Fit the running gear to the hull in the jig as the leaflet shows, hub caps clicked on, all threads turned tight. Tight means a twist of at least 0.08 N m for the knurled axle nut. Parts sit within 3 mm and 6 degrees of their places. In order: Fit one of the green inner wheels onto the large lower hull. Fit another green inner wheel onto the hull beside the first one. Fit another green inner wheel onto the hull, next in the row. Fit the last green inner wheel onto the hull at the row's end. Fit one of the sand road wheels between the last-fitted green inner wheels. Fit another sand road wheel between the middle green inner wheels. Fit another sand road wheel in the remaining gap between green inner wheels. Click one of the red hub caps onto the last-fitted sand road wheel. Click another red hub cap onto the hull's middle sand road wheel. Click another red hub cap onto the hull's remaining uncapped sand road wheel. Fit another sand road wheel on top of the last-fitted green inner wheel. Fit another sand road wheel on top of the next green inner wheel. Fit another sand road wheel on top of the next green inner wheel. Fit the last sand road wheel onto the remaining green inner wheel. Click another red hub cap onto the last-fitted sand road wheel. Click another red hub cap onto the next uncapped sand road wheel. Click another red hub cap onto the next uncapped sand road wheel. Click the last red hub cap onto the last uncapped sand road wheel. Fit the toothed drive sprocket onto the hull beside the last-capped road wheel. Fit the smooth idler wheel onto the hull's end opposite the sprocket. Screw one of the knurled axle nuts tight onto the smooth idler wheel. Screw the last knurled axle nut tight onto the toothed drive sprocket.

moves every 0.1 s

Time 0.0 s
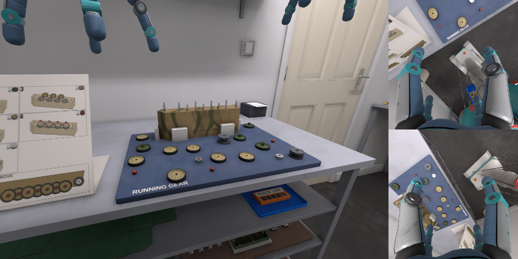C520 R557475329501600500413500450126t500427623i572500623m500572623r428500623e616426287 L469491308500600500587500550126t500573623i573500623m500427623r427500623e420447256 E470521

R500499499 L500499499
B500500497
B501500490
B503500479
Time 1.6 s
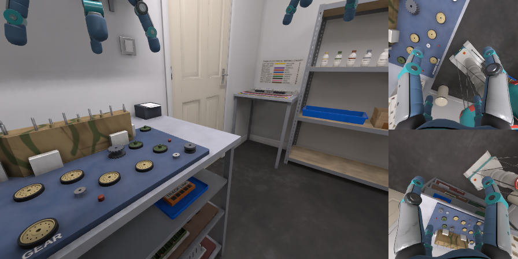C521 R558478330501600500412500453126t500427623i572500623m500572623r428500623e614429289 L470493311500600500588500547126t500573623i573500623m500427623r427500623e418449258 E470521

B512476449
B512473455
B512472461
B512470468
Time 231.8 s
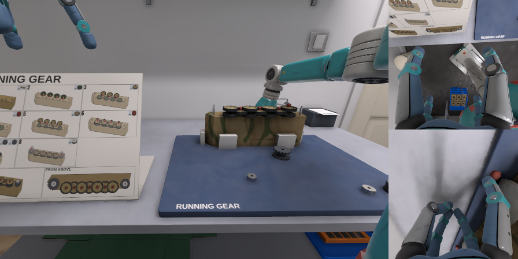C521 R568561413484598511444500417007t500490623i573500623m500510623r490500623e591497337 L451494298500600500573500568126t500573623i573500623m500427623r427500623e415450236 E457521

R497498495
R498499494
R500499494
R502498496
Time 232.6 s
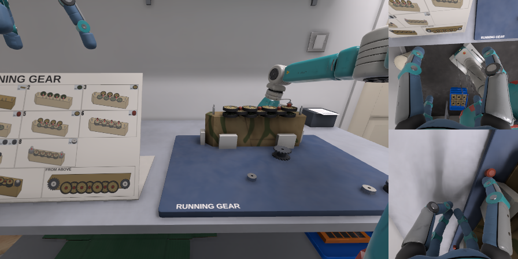C521 R571561411484598511444500417007t500490623i573500623m500510623r490500623e595496335 L451494297500600500573500568126t500573623i573500623m500427623r427500623e415450236 E457521

R499498499
R497499499
hold
hold
hold
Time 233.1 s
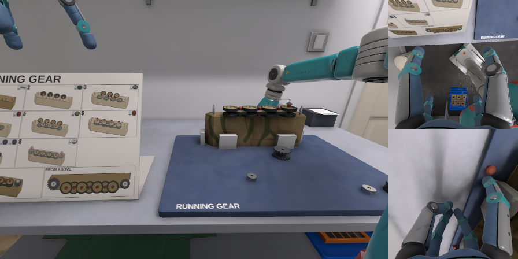C521 R570561411484598511444500417007t500490623i573500623m500510623r490500623e595496335 L451494298500600500573500568126t500573623i573500623m500427623r427500623e415450236 E457521

R501498502
R502499504
R503499503
R504498500
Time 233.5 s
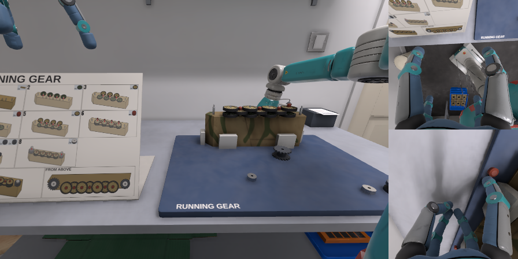C521 R570561412483598511444500417007t500490623i573500623m500510623r490500623e593497336 L451494298500600500573500568126t500573623i573500623m500427623r427500623e415450236 E457521

R508498498
R510498498
R504498500
R498499500
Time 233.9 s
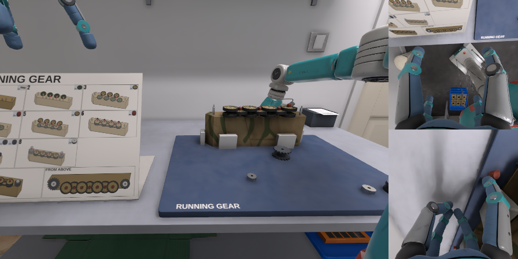C521 R573561412483598511444500417007t500490623i573500623m500510623r490500623e594496335 L451494298500600500573500568126t500573623i573500623m500427623r427500623e415450236 E457521

hold
hold
hold
R499499497
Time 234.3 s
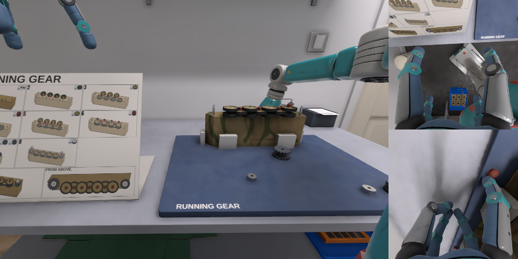C521 R572561412484598511444500417007t500490623i573500623m500510623r490500623e594496335 L451494298500600500573500568126t500573623i573500623m500427623r427500623e415450236 E457521

R499499494
R502498495
R504498499
R507499501
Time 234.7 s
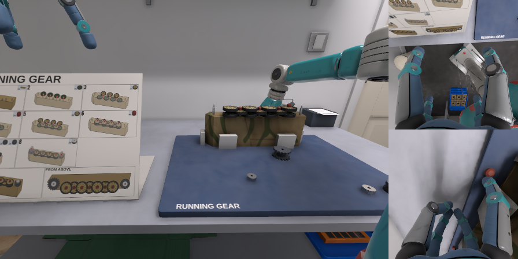C521 R572561411484598512444500417007t500490623i573500623m500510623r490500623e596496334 L451494298500600500573500568126t500573623i573500623m500427623r427500623e415450236 E457521

R509499501
R505499500
R499498499
hold
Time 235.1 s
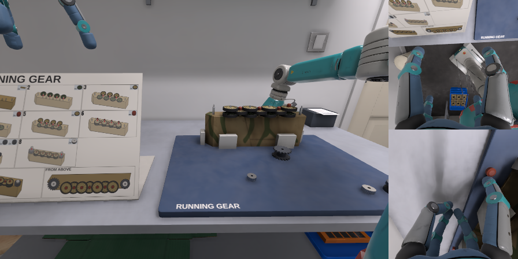C521 R575561411483598511444500417007t500490623i573500623m500510623r490500623e596496334 L451494298500600500573500568126t500573623i573500623m500427623r427500623e415450236 E457521

hold
R500499499
hold
R502499499
R508499500
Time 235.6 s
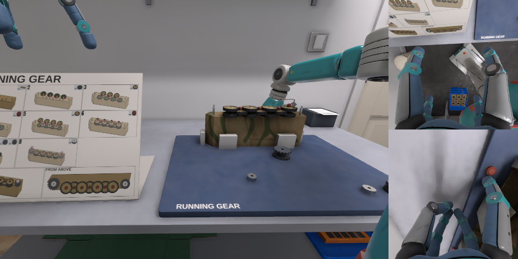C521 R575561411483598511444500417007t500490623i573500623m500510623r490500623e596496334 L451494298500600500573500568126t500573623i573500623m500427623r427500623e415450236 E457521

R513498501
R508498500
R500499500
R497499500
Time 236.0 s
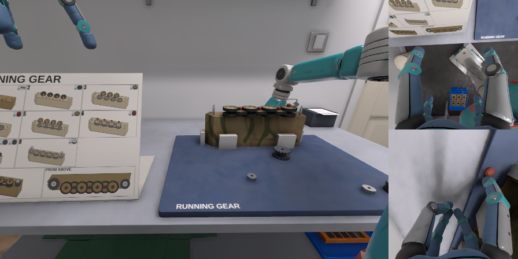C521 R577561411483598511444500417007t500490623i573500623m500510623r490500623e596496334 L451494298500600500573500568126t500573623i573500623m500427623r427500623e415450236 E457521

hold
hold
hold
R501498503
R502498505
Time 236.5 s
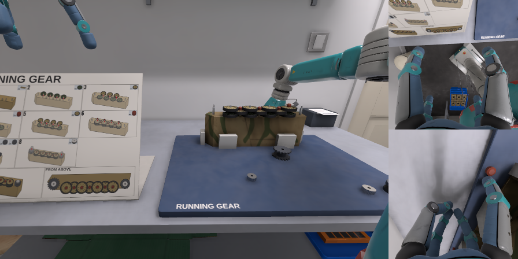C521 R577561412484598511444500417007t500490623i573500623m500510623r490500623e595496335 L451494297500600500573500568126t500573623i573500623m500427623r427500623e415450236 E457521

R502499503
R504499500
R507498498
R509498498
